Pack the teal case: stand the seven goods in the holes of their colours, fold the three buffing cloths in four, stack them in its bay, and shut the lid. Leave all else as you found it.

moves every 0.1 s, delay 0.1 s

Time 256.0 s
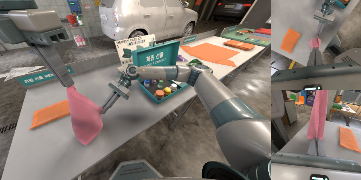C544 R458602312440547435426500568002e582568346 L450546303500600500596500472002e370503288 E493545

hold
hold
R501499499500500500497
hold
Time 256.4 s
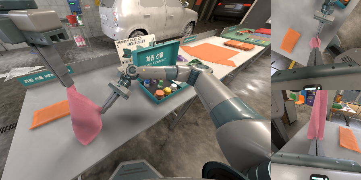C544 R458602312441547435426500568002e582568346 L450546303500600500596500472002e370503288 E493545

hold
R505495503502501498504 L500499501500499500500
R509490508504503496500 L499498504500497500500e500499499
R515483514506505493500 L497497508500495500500
R519478517508506491500 L496497510500494500500
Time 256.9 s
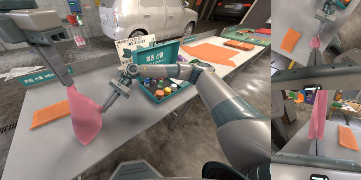C545 R459601314441550437427500569002e583565346 L449546304500600500596500473002e370503287 E493545

R522475519509507489500e515447498 L494496512501492501500
R523475520510507488500 L493496514501491501500
R523474521510507488500 L493496515501491501500
R523474521510507488500 L493496516500491500500
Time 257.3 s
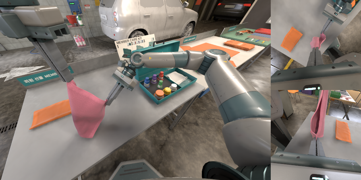C544 R466593321443563448433501574002e588549346 L447545309500600500598500482002e370503287 E493545

R523474521509507488500 L494496516500491500500
R523474522509507488500 L493496516500490500500e500500500
R523474522509507488500 L493497516501490500500e500495496
R523474522510507488500 L493497517501490500500e500490492
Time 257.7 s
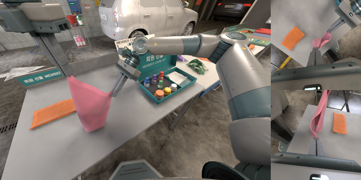C545 R474584329450577461440502580002e592530342 L444544315500600499600500494002e369503286 E493545

R520474522510507488500 L494499519501491500500e501492495
R518475523509507488500 L495500521501491500500
R514476524508507487500 L496502523501491500500
R512477525507507487500 L496504524500490500500
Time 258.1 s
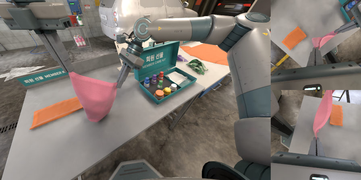C544 R480577336457586472446501584002e593519340 L442544321500600500600500503002e369501285 E493545

R511477525507507486500 L496505525500490500500
R511477525507508486500e480466490 L496506525500490500500
R511476525507508486500e478467490 L496505525501491500500
R511476525507508487500e477469490 L496505524501491500500
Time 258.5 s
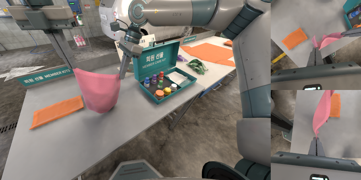C545 R484568346470594483455502589002e586505335 L441547330500600499599500516002e371503288 E493545

R511476525507507486500 L496505525501491501500
R511477525507507486500 L497505524500491501500
R511477525507507486500 L497505523500492501500e507502509
R511477524506507487500 L498504519501493500500e506501507
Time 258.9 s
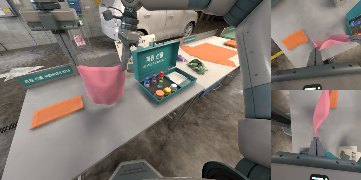C545 R487561354484598492462501593002e578496332 L439548339500600499597500526002e373504291 E493545

R510480520506506489500 L498503515501494500500
R508484515504505492500 L499501510501495500500
R505490508503503495500
L501500502
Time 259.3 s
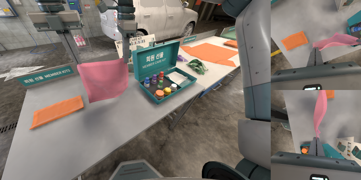C544 R489555360494600498468500595002e572491330 L438550343500600500595500531002e374504292 E493545

hold
hold
hold
R501499499
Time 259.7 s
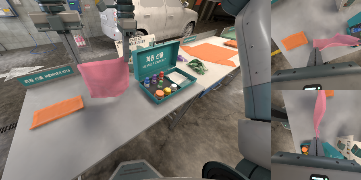C545 R489555361495600498468500595002e572491330 L438550343500600500595500532002e374505292 E493545

hold
hold
L502498499
hold
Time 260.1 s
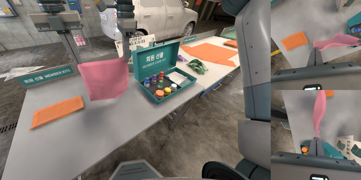C545 R489555361495600498468500595002e572491330 L438550343500600500595500531002e374505293 E493545

hold
hold
hold
hold
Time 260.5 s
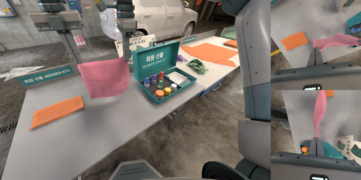C545 R489555361495600498468500595002e572491330 L438549343500600500595500531002e374504293 E493545

hold
hold
hold
hold
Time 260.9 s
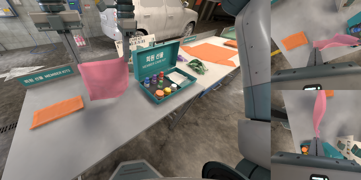C545 R489555361495600498468500595002e572491330 L438549343500600500595500531002e374504293 E493545

hold
hold
hold
hold
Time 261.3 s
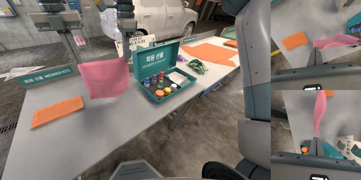C545 R489555361495600498468500595002e572491330 L438549343500600500595500531002e374504293 E493545

hold
hold
hold
hold
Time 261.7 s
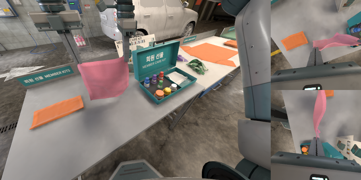C545 R489555361495600498468500595002e572491330 L438549343500600500595500531002e374504293 E493545

hold
hold
hold
hold
R502507497501500499500 L501507496
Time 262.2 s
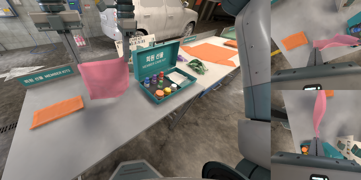C545 R489555361495600498468500595002e572491330 L438549343500600500595500531002e374504293 E493545

R503515494501500498500 L500515493
R504523490501501497500 L500522489
R505525486501501497500 L500525486
R506526482501500497500 L502526482e490511496
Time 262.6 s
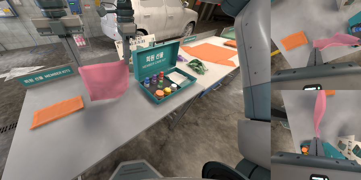C545 R490559359497600499468500595002e572492330 L438553342500600500595500531002e372506292 E493545

R507525479 L505525478e491509496
R509524476 L507524476e492508496
R509523475e509502500 L509522475e493508497
R510522475 L509522474e494508498
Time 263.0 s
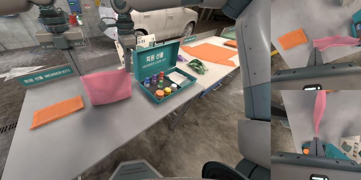C545 R492568353500600500468500595002e574493330 L439562336500600501595500532002e369509290 E493545

R509522475 L509521474
R509521474 L509521474
R509521473 L509521474
R510521473 L509521473
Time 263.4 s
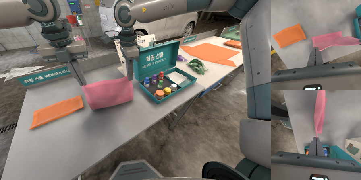C544 R495575346500600500468500595002e577493330 L442569328500600501595500532002e367511290 E493545

R510521474 L510521473
R510521473 L510521473
R509521474e503502501 L510521473e499504502
R509520474 L509520474e500503502
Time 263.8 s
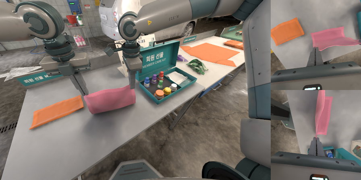C544 R498584336500600500468500595002e580494330 L445578318500600501595500531002e366514290 E493545

R509520475 L509520475
R509519475 L509519475
R510519476 L509519476
R510519476 L509519476
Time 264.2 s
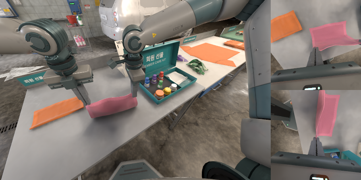C544 R500590329500600500468500595002e581494330 L448584311500600501595500532002e366515291 E493545

R509519477 L509519477
R508517478 L508517479
R507514481 L507514482
R505509487 L505509487
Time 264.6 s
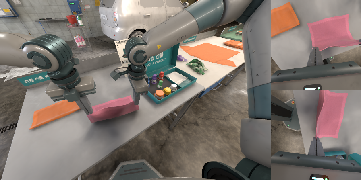C544 R503596322500600500468500595002e581495331 L451590304500600500595500531002e367516293 E493545

hold
hold
hold
hold
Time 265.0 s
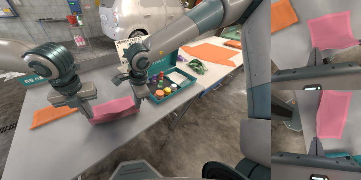C544 R504599319500600500468500595002e581496331 L452593301500600500595500531002e368517294 E493545

R498498507499500499500e497500501 L498499507
R496497514498500499500 L495498514
R494497521497500499500 L493498522e494506497
R492497525496501499500 L491498527e494507497
R492498527496501499500 L491501529e495507498
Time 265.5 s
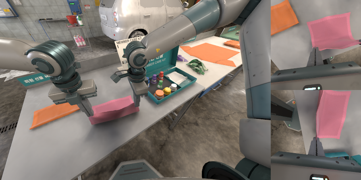C544 R503598323501600498468502595002e580497332 L450593305500600500595500531002e367518294 E493545

R492499528495500498500 L491503529
R492503527495500498500 L491508528
R491506527495500498500 L491511527
R491509526494500498500 L491515525
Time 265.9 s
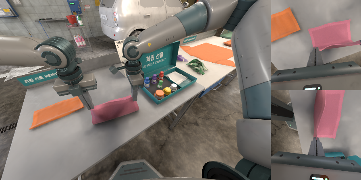C544 R500598332503600492468508594002e578501335 L447594315500600500595500531002e366521293 E493545

R492511525494500498500 L492516524
R493513522495500499500 L493518520
R494515520496500499500 L495518518
R495516518496500499500 L496519515
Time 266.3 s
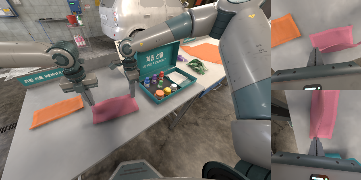C545 R497602341505599484469516594002e573510340 L444600323500600500595500531002e365527294 E493545

R495516516496500499500 L496519514e501511505
R496517515496500499500 L496520513
R496518514497500499500 L497520512
R497518513497500499500 L497519511
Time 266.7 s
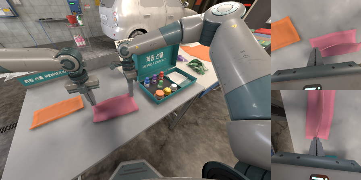C545 R495608347507598480469521593002e569516343 L442607328500600500595500531002e365531296 E493545

R497517511498500499500 L498518509
R497516510 L498517508
R497516508499500500500e489512504 L498517507
R498516508e490513504 L498516507
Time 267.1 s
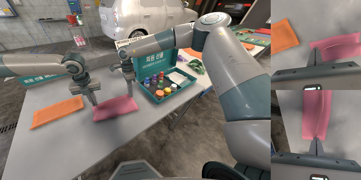C545 R494613350508597477469524592002e567521344 L441613331500600500595500531002e365534297 E493545

R498515508499500500500 L498516506
R498515507 L499516506
R499513506 L499514505
R499509504 L500509503
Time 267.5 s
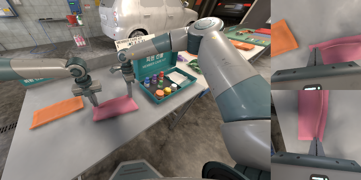C545 R493619353508597476469525592002e564525346 L440619334500600500595500531002e365538298 E493545

R500504502500500500500
hold
hold
hold
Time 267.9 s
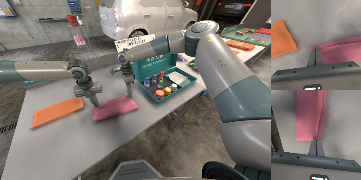C545 R492621354508597476469525592002e563526346 L440620335500600500595500531002e365539298 E493545

R501499499500500500532 L501499500500500500532
hold
hold
L501499499
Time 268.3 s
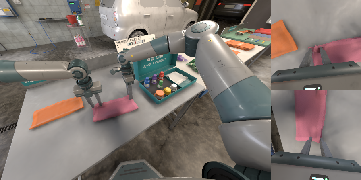C545 R492621354508597476469525592034e563526346 L440621335500600500595500531034e365539298 E493545

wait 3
R500494502502500501500 L496494498500499500500
R499488505504500502500 L491489496
R497479507507499503500 L485481494500497500500e488489485
R496473506509497503500 L482476492500496500500
